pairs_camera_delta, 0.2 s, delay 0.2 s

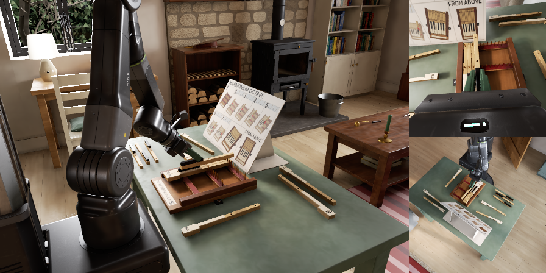R -29 70 1067, 66 51 55, 43 34 -84, 10. Base. Camera 581, -3 -92 -39

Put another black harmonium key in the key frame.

position x=-1 y=+10 z=+3 grip=-10
